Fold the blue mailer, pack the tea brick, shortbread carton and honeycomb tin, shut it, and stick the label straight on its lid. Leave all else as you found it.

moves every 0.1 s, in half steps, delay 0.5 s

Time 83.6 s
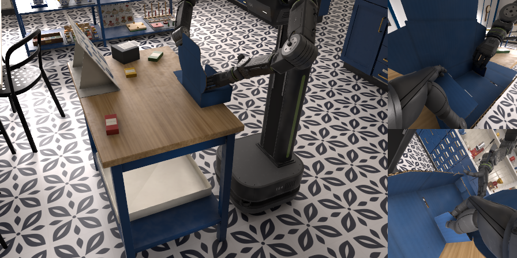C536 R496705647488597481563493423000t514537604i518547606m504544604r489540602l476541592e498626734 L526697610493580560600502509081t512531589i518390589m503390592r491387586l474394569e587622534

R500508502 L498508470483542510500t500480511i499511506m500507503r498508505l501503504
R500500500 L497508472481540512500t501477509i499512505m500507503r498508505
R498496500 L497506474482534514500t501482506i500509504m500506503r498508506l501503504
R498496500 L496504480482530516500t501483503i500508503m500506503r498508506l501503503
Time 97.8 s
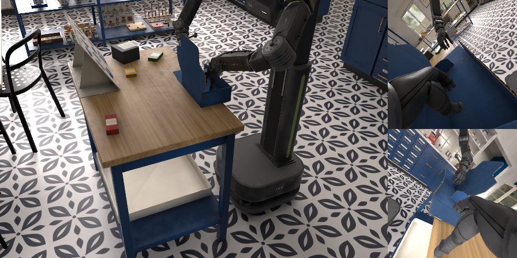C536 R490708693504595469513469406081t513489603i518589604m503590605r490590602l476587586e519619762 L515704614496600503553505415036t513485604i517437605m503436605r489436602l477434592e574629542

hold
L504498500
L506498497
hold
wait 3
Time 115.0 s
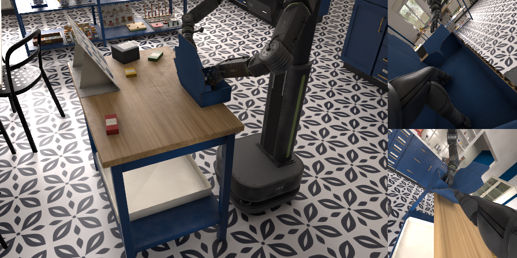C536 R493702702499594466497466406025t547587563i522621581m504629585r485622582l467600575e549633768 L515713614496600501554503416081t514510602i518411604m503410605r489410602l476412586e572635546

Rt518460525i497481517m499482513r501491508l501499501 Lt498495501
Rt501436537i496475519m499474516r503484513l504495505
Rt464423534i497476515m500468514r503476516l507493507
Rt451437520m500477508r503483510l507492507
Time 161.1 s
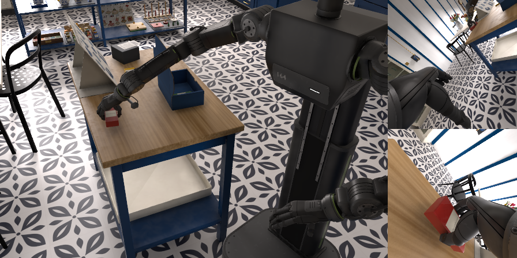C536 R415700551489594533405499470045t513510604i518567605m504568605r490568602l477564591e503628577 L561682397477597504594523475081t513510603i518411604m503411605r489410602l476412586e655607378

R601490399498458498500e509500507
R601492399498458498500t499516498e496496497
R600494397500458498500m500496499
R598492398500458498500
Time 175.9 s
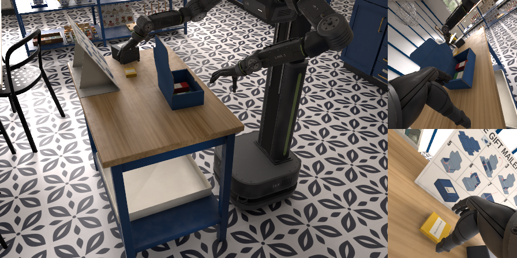C536 R417697672501600500405501469075t512495605i517583605m503583605r490583602l477584588e502648720 L531682581479597510583523449081t513510603i518411604m503411605r489410602l476412586e616607536

R500586502t500503500i500498500m500499500r500496500l500497501
R502578502500502502500t501513501i500494501m500496500
R502552502t500502500i500498500m500498500
R502526502t500510501i500494501m500496500
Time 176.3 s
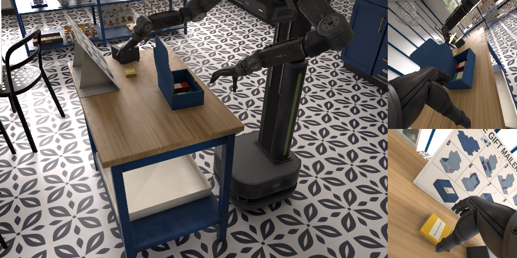C536 R416697671500600500405500470075t512495605i517583605m503583605r490583602l477584588e502648719 L531682581479597510583523449081t513510603i518411604m503411605r489410602l476412586e616607536

R502508502t500496499i500501499m500499500
Rt500503500i500499500m500498500r500496500l500496502
Rt501512499i500495500m500496500r500494500l500495502
Rt500501499i500497500m500495500r500495500l500491502
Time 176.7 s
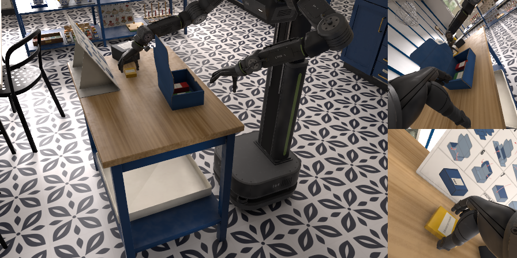C536 R416711671500600500404500471065t513502605i517579606m503580605r490580602l477580589e502649714 L531682581479597510583523449081t513510603i518411604m503411605r489410602l476412586e616607536

Ri500493499m500495500r500495500
Rt499493499i500503499m500495500r500499500
Rt500496500m500495500r500501500
Rt500511500i500496500m500498500r500499500
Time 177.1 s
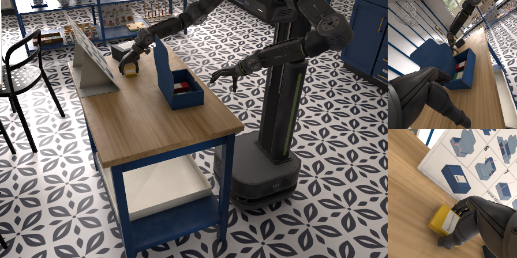C536 R416713672500600500404500471061t513504605i517577606m503578605r490578602l477579590e503649712 L531682581479597510583523449081t513510603i518411604m503411605r489410602l476412586e616607536

Rt501524498i500487500m500496500r500497500l500498500
Rt502534494i500481499m500494499r500496500
Rm500490498r500496500
R502494502t502530493i500482498m500488498r500496500l500497501
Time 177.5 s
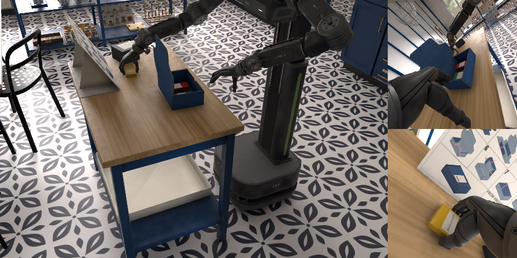C536 R416713672500600500404500471057t513504604i517574605m503572605r490573602l477571592e503649712 L531682581479597510583523449081t513510603i518411604m503411605r489410602l476412586e616607536

R502470502t501528494
R506442503500498500500t500525495i500484498m501489498
R531424510500486500500t499521496i500488499m501494499l501500500
R561418519500472500500t498516498i500491500m501495500r500498500l501501500
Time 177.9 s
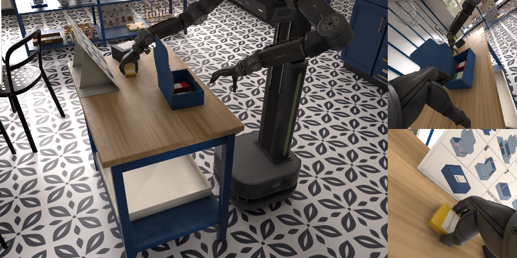C536 R416713672500600500404500471050t513510605i517572605m503572605r490572602l477570591e503649712 L531682581479597510583523449081t513510603i518411604m503411605r489410602l476412586e616607536

R585424522500460498500t498513499i500493500m500497500r500499500
R599428522500454498500t498510499i500495500l500501500
R607438517500452498500m500495499r500499500l500501500
R614448512500452498500t500515499i500492500m500493499
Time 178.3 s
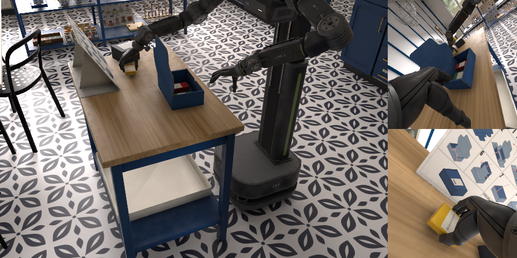C536 R417707672499600500404500471049t514509605i517571605m503571605r489571602l476569592e503649715 L531682581479597510583523449081t513510603i518411604m503411605r489410602l476412586e616607536

R618460506500452496500t501523496i500488499m500492498r500498500
R621468502500452496500t502529494i500485498m500490498r500497500
R622474495500452496500t502529494
R621478485500452498500t502527494
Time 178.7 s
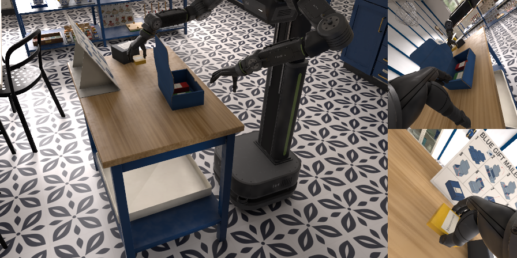C536 R430695675499600500413499451051t512508605i518571605m503571606r489571602l477571592e508650731 L531682581479597510583523449081t513510603i518411604m503411605r489410602l476412586e616607536

R613482464500452498500t501524496i499487499m501491499
R598486440500452498500t500519497i499490499m501494499
R576492414500452496500t500515498i500492499m500496499r501498500
R558496396498454496500t500512499i500494500r501499500l500501500
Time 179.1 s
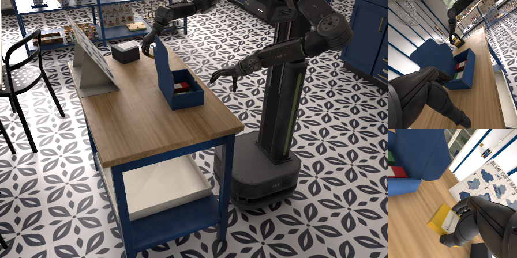C536 R449688676499600501430500429049t512509604i518571605m503571605r489571602l477571592e515647746 L531682581479597510583523449081t513510603i518411604m503411605r489410602l476412586e616607536

R547498386498454498500t500510499i500495500m500497499
R542498384498452500500m500495499r500499500
R539500385500452500500t500515499i500492500m501494500
R539500385500454500500t501522497i500488499m500492499r500498500
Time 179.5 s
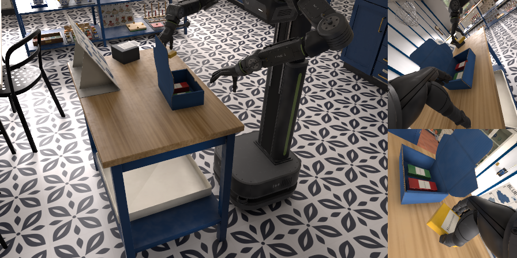C536 R467685670499600501452500412050t513509604i517571605m503571605r489571602l477571592e519644753 L531682581479597510583523449081t513510603i518411604m503411605r489410602l476412586e616607536

R536500383498454500500t501525496i500487499m500491499
R536502383498454500500r500497500
R534506383498454500500t501524496
R535510385498454500500t501523497
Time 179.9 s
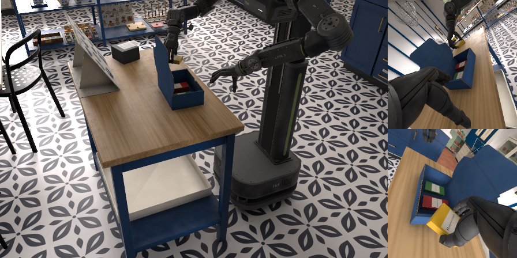C536 R475685651500600500477500403051t513508604i517571605m503571605r490572602l477572592e513649741 L531682581479597510583523449081t513510603i518411604m503411605r489410602l476412586e616607536

R533512385498454500500t501521497i499488499
R529512392498456500500t500520497i499489499m501492499r500498500
R521508423498470500500t500518498i500490500m501493499
Rt500517498
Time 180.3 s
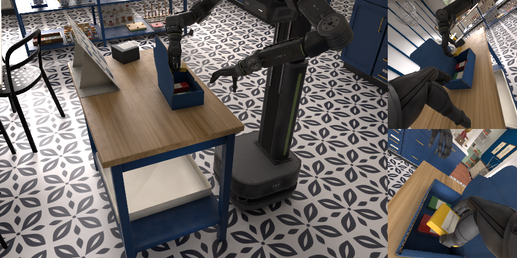C536 R481686631500600500504500400050t513509604i518571605m503571605r490571602l477572592e507652723 L531682581479597510583523449081t513510603i518411604m503411605r489410602l476412586e616607536

R505500489i500491499
Rt500519497i500490499
Rt501523497i499488499m500492499
Rt500522497
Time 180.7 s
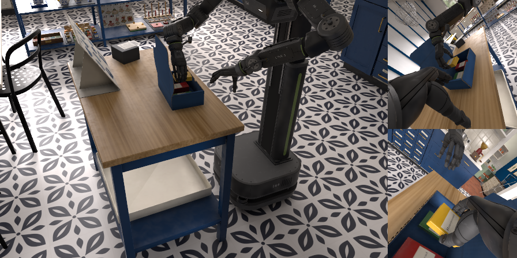C536 R486688611500600500530500405050t513508605i517571605m503571605r490571602l477572592e504651703 L531682581479597510583523449081t513510603i518411604m503411605r489410602l476412586e616607536

R498514500t500521497i500489499
R494540499
R494564499
R496576502
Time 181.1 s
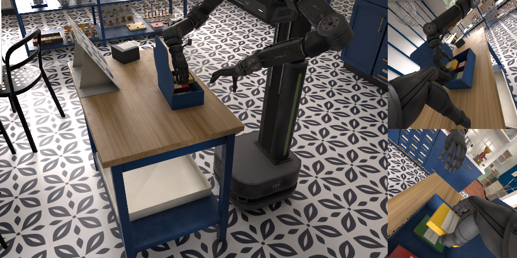C536 R487689608500600500534500406050t513508605i518571605m504571605r490571602l477572592e504650698 L531682581479597510583523449081t513510603i518411604m503411605r489410602l476412586e616607536

R500574502500500502500
R502562504t500520497i499490499
R502544504t500510500i500495500m500496500r500499500
Rt499500500i501500500m500499500r500500501
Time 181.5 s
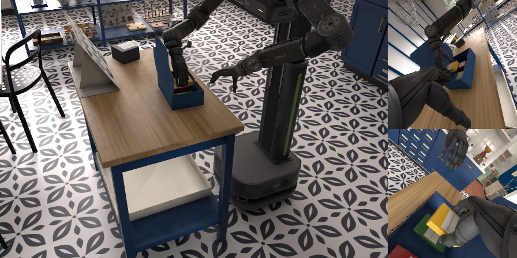C536 R486693608500600500534499406050t513508605i518571605m503571605r490571602l477572592e504650697 L531682581479597510583523449081t513510603i518411604m503411605r489410602l476412586e616607536

R500508502t500499500i500501500m500501500r500501500l500501500
Rt500499500i500502500m500502500r500502500l501500500
Rt500499500i500502500m500503500r500503499l500503500
Rt500498500i500503500m500503500r500504500l500503499
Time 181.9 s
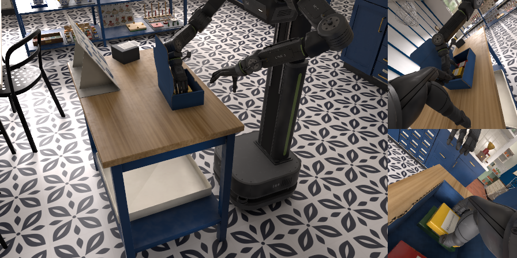C536 R486705608500600500534500406050t513508605i517571605m503571606r490571602l477572592e507653695 L531682581479597510583523449081t513510603i518411604m503411605r489410602l476412586e616607536

Rt500493500i500507500m500507500r500507500l499507498
Rt500494500i500505500m500505500r500505500
hold
Ri500501500
R502472504
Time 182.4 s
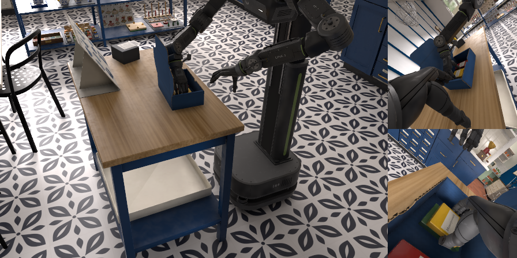C536 R486707608500600500534500406055t513506605i518573605m503573606r490573603l478573592e508653694 L531682581479597510583523449081t513510603i518411604m503411605r489410602l476412586e616607536

R504428503
R506412503
R504436503
hold
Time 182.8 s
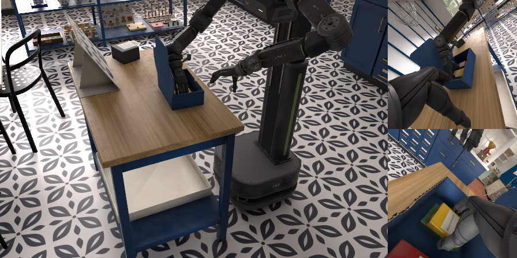C536 R486707608500600500534500406066t512500605i518579605m503579606r490579602l477580590e508653694 L531682581479597510583523449081t513510603i518411604m503411605r489410602l476412586e616607536

R502490504
hold
hold
R506472519494514497500t500502500i500498500m500498500r500498500l500498501 L477504511492512503500t500493501i500502501m500503500r500503500l500502501
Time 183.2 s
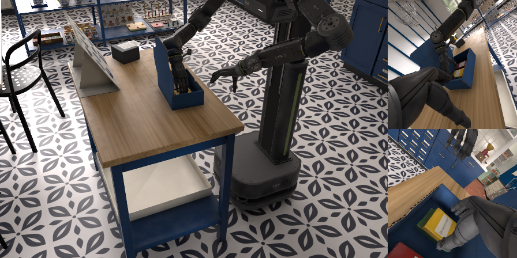C536 R486699608499600500534500406067t512499605i518579605m503579606r490579602l477580590e506652696 L531682581479597510583523449081t513510603i518411604m503411605r489410602l476412586e616607536

R512448537487528495500t500507500i500492500m500492500r500492500l500492502 L454510518483522506500t500487501i500508501m500508500r500508500l500506503
R514432553483538494500t500511500i500489500m500489500r500489500l500489502 L434514524477530509500t500485501i500512501m500512500r500511500l501508504
R515428559481542492500t500511500i500489500m500488500r500489500l500493501 L429514527475534511500t500487500i500512500m500512500r500511500
R514428563481544492500t500510500i500496500m500495500r500495500l500495500 L429514527475534511500t500488500i500511500m500512500r500511500l500506503
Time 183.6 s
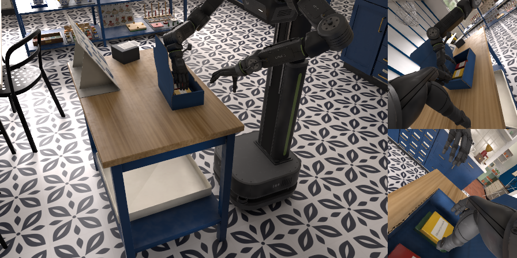C536 R487695608500600500534500406067t512499605i518579605m503579606r490579602l477580590e505651697 L531682581479597510583523449081t513510603i518411604m503411605r489410602l476412586e616607536

R512428563479544492500t500503500i500495500m500495500r500495500l500496500 L430514524475534511500t499487500i500511500m500512500r500511500l500508502
R508430566479544492500t500503500i500496500 L430516524475534511500t500492500i500512500m500512500r500511500l500510502
R506430568481544492500i500498500 L430514524473534511500t500495500i500510500m500510500r500511500l500511501
R501428562481544492500t501512498i500494499m500496499 L430516524473534511500t500497500i500505500m500505500r500505500
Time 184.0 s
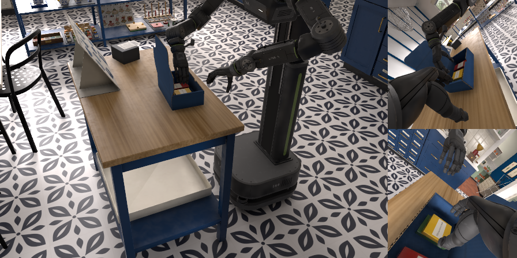C536 R488688612501600494522494403055t513505605i518572605m503572606r490573602l477573592e507653706 L525684583478597505577521439068t513499605i517419606m503418605r489417603l476417588e609610536

R498424553481544492500t500501500i500498500m500499500 L430516522475534511500t500499500i500501500m500500499r500505500l500506500
R492418537481544492500i500499500 L430516522475534511500t500493499i500503499m500501499l500504500
R487414524481544492500i500502500m500502500 L434514520477532511500t500501500i500501500m500501500e418500524
R481412512481544492500t500498500 L454508516483522508500t500496499i500504499m500502500e440498519
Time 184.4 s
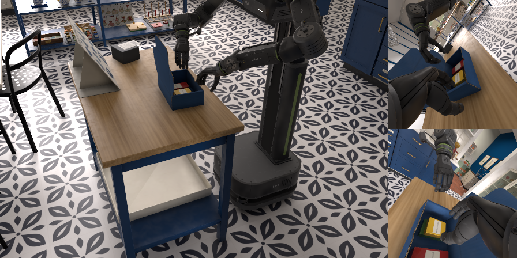C536 R490676622502598482496482402040t513513605i518565606m503565606r490565602l477567592e511656721 L512687586472596497561515422040t513485605i517433605m503433605r489431603l477427592e595615536

R478412503479544492500i500501500 L475504509491512505500t500502500i500500501
R471416495479544494500e482498470 Lm500501500
R462422488481544494500e464484472
R449438482481544494500e460478471
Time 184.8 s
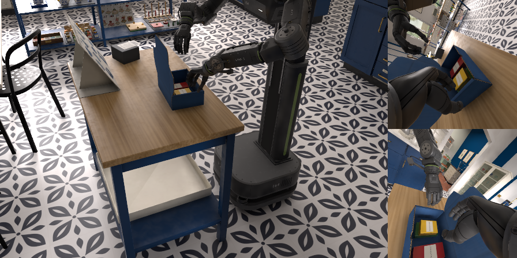C536 R489664631500596471470472409033t513517604i518562605m503562606r490564602l477566592e516656730 L500690590465593489543506410032t513482604i517438605m503437605r489438603l477436592e580616539

R435456476481544494500e473490457 L502498502
R426476471479544494500e489506443 Li500500499
R422490467479544494500e500514434
R421498463481544494500
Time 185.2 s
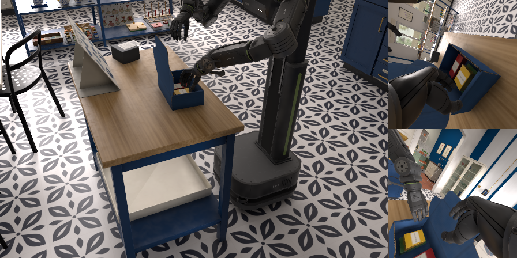C536 R485649631496592461447465423036t513515605i518564605m503564605r490564602l477566592e516658727 L493691592460591486534500406029t513481604i517440606m503439605r489439603l477437592e573616541

R425500465481542494500
R449502476488530497500
R475502489
R492500499498508500500
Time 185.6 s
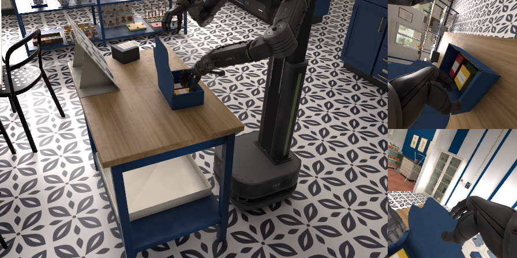C536 R475640627488587453428460443036t513515605i518564605m503564605r490564602l477566592e511656721 L493691592460591486534500406030t513482604i517440606m503439605r489439603l477437592e573616541

hold
hold
hold
R500520502 L500522502
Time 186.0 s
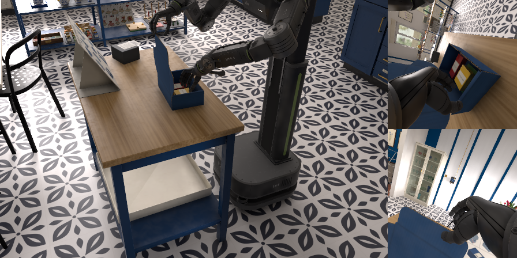C536 R462640621480583448416458466036t513515605i518564605m503564605r490564602l477566592e512658710 L493691591460591486534500406030t513482604i517440605m503439605r489439603l477437592e573616541

R500540502 L500544502
R500556502 L500560502
R500556504 L500560502
R502540504 L500544502
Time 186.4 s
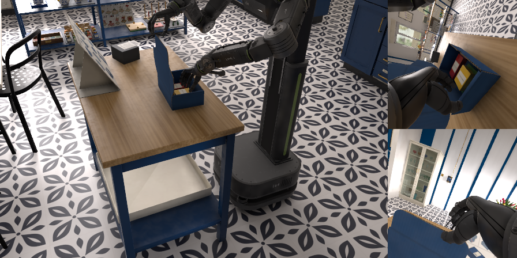C536 R461640620478582448415458469036t513515605i518564605m503564605r490564602l477566592e512658708 L493691592460591486534500406030t513482604i517440605m503439605r489439603l477437592e573616541

R502522504
hold
Rt500503500i500497500m500497500r500497500l500498500 L502500502t500498500i500502500m500502500r500504500l500502500
Rt500505500i500495500m500495500r500495500l500496500 Lt500496500i500504500m500504500r500506500l500504500
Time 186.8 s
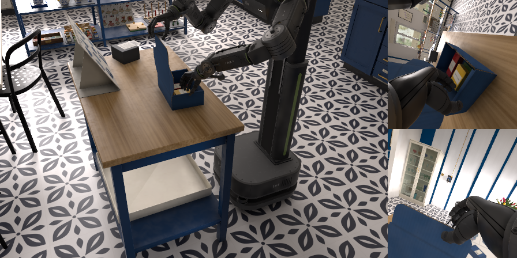C536 R460645620478582448415458469036t513515605i518564605m503564605r490564602l477566592e515660710 L493697591460591486534500406030t513482604i517440605m503439605r489439603l477437592e572619542

Rt500505500i500495500m500495500r500495500l500496500 Lr500506500l500504500
Rt500505500i500495500m500495500r500494500l500496500 Lt500497500i500504500m500504500r500506500l500505500
Rt500504500i500495500m500495500r500494500l500495500 Lt500497500i500504500m500504500r500506500l500505500
Rt500504500i500495500m500495500r500494500l500495500 Lt500497500m500504500r500506499l500505500
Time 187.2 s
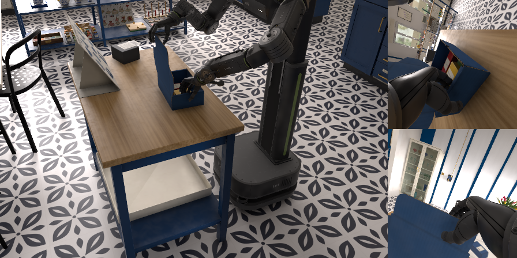C536 R460651621478582448415458469036t513515605i518564605m503564605r490564602l477566592e518662711 L493702591460591486534500406030t513482604i517440605m503439605r489439603l477437592e571622544

Rt500504500i500495500m500495500r500494500l500495500 Lt500497500i500504500m500504500r500506499l500506500
Rt500504500i500495500m500495500r500494500l500495500 Lt500497500i500504500m500504500r500506500l500506500
Rt500504500i500495500m500495500r500494500l500494500 Lt500497500i500504500m500504500r500501500l500506500
Rt500505500i500495500m500495500r500494500l500494500 Lt500496500i500504500m500504500r500499500l500506500
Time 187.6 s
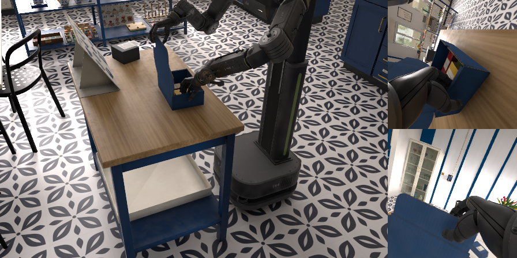C536 R460651621478582448415458469026t513520605i518558605m503559605r490559602l477562592e518662711 L493702591460591486534500406022t513478604i517444605m503443605r489446603l477441592e571622544

Rt500505500i500495500m500495500r500494500l500494500 Lt500496500i500504500m500504500l501506500
Rt500505500i500494500m500495500r500494500l500494500 Lt500496500i500504500m500505500
Rt500505500i500494500m500494500l500494500 Lt500498500i500499500m500499500
Rt500503500m500497500l500495500 Lt501490497i500505498m500502498r501502499l500500499
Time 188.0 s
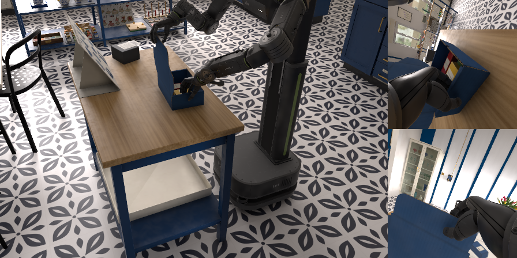C536 R460651621478582448415458469016t513524605i518552605m503553605r490551602l477556592e518662711 L493702591460591486534500406015t513475604i517448605m503448605r489452603l476448592e571622544

Rt501512496i499493497m500498499r500497499l500495500 Lt502480492i499510496m501505497r501504499
Rt502523490i499488494m500497497 Lt503473486i499516493m501509496r501504498
R500500500t504531484i498485492m501495496e495494505 Lt503474487l500501500
Rt503528485r501496498e471478524 Lm500509496r500504498
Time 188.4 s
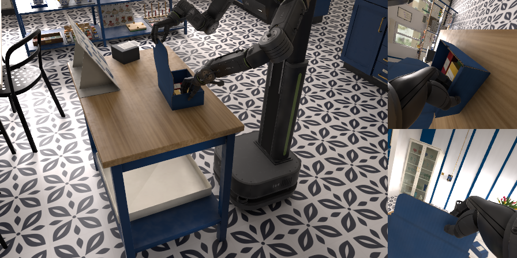C536 R460651621478582448415458469005t513529605i518546606m503547606r490544603l477549592e518662711 L493702592460591486534500406008t513472604i517452606m503452606r489451603l477455592e571622544

Rt503528486i497484493m501494497r501495498l501497499e445456545 Lr500503499
Rt501528486e428438555 Ll501501500
R500496504l501496499e424426555 Ll501501500
Rr501495497l503497499e429420549
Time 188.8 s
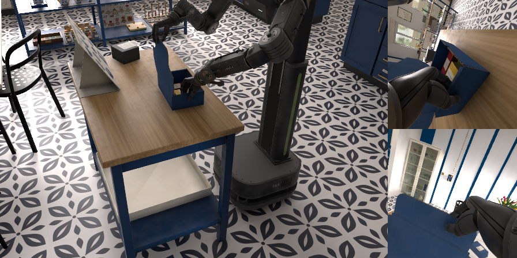C536 R460651621479583448414458469000t513531605i518544605m503543605r489541602l476543592e517662711 L493702591460591486534500406005t513469604i517452605m504452605r490452602l477455591e571622544

R515498508495502511500e459446543
R532502516491502525500i500486493l504496498e501486542
R547506519486502536500
R549508518485500542500
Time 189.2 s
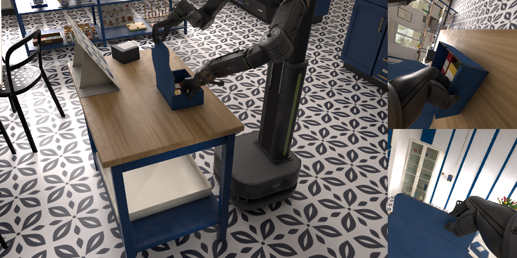C536 R460651620478582448415458469000t514532604i518543605m505542604r489541602l476542592e510656717 L493703591460591486534500406004t513469604i516452605m503452605r489452602l477456592e571622544

R544512515483500544500l502498499 L504498502500500500500
R536516512483500544500 L502498502
R529520511483502544500e568548514
R525524509483502546500e569546508
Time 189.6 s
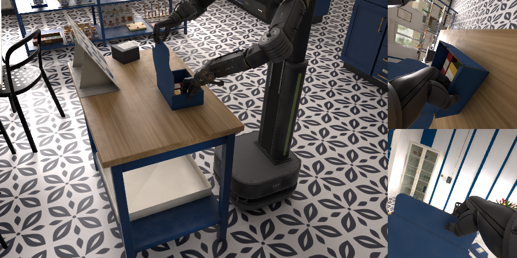C536 R462651621474580446417453470000t513532604i517543605m505542604r489540602l476542592e503647725 L493703592460591486534500406004t513469604i516452605m503452605r489452602l477456592e571622544

R523528507483502546500
R521534506483502546500
R517540504485502544500
R515546504485502544500t500527486i496484492m499494497r502494497l502497499
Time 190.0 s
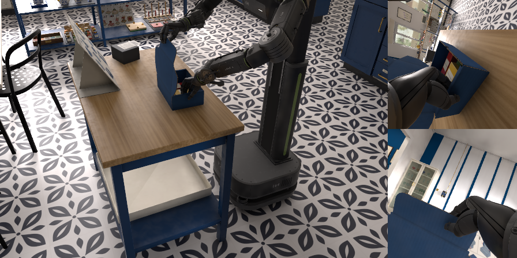C536 R468652624456566439431432475000t514532604i520543605m505542604r489540602l477542592e512653730 L493702591460591486533500406004t513469604i516452605m503452605r489452602l477456592e570622544

R510550503485500542500
R506552501485500542500t502526486i496484493r501495498l500497499
R502552500483500542500
R498552498483500542500i497487493r501494497e467498458
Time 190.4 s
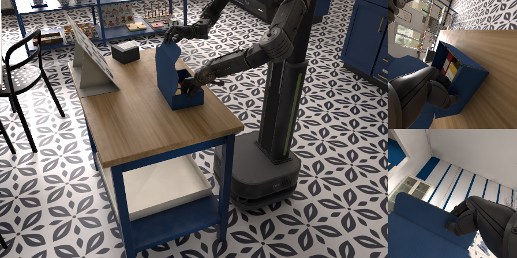C536 R472654625441546434452414483000t515533604i520544605m505543604r489541602l477542592e523660732 L493702592460591486533500406004t513469604i516452605m503452605r489452602l477456592e570622544

R498542498488498532500e471496461
R498528498492498517500t504528485i497489494m501492496r502492496 Lt502475488i501516493l500501499
hold
R500512498500498498500 Li499515494
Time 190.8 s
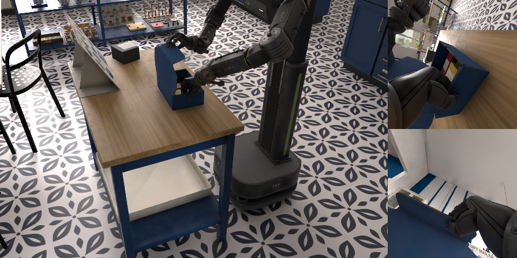C536 R474660626431524431476403491000t513533604i519543605m503544605r490544603l477543593e527663730 L493702592460591486533500406004t513469604i516452605m503452605r489452602l477456592e570622544

Li494512495
Rt505528485m501489495r501492496
Lt502474487i496514493
hold
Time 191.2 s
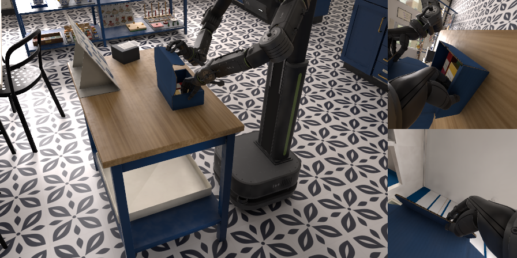C536 R474665626428503430498400499000t513533604i520542605m503546605r489546603l476544593e523662725 L493702592460591486533500406004t513469604i518453605m503452605r490452602l477456592e570622544

R498510500 L498498498
hold
Rt506528485i498488495m503488494r501493497
hold
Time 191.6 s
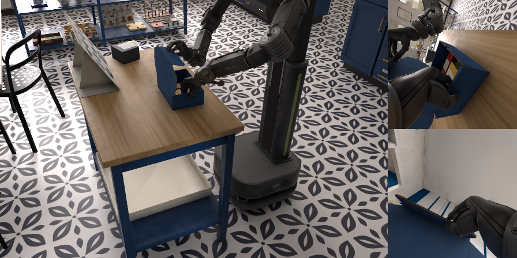C536 R474665626429501430499400499000t512533604i519543605m502546605r489546603l476544593e523662724 L493702592460591486534500406004t513469604i520453605m503453605r490452602l477457591e570622544

hold
Rt506528485m504487493
hold
R498508500501500492500t504519492i494490496m503491496r501496498l501498499 Lt502483493i497511496m500506497r500502499
R500500500506500481500t501505498i498498499m501498499r500499500l500499500 Lt500496499i499502500m500501500r500501500
